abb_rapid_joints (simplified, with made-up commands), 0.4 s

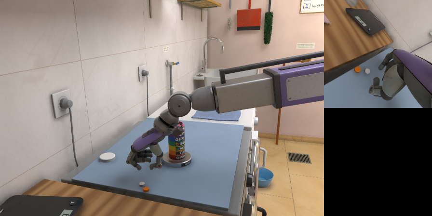R joints -32 81 131 6 -44 -10, 640 400 901, 0 0 -100, 78 62 -1, 9, tips 17 28 104, 18 67 105, 6 37 87, -9 31 78, -18 32 70. Torso joints 699. Base. Camera 162 930 1307, 58 -76 -28, -80 -60 -4
MoveAbsJ [-31.8,80.9,130.6,5.8,-44.5,-9.5], v10, fine, tool0;
g_MoveTo 8.7;
Set_thumb [17.2,28.1,104.0];
Set_index [17.6,66.8,105.4];
Set_middle [6.2,36.7,86.8];
Set_ring [-8.5,31.3,78.4];
Set_little [-18.5,32.1,70.5];
Set_torso [699.1];
Set_base [0.0,0.0,0.0];

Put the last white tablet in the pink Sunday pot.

MoveAbsJ [-33.1,78.9,144.8,6.1,-42.3,-9.7], v150, fine, tool0;
g_MoveTo 8.9;
Set_thumb [17.2,27.9,104.0];
Set_index [16.8,67.2,105.1];
Set_middle [6.1,37.0,86.5];
Set_ring [-8.6,31.5,77.2];
Set_little [-18.3,32.3,71.3];
Set_base [0.0,0.2,0.0];
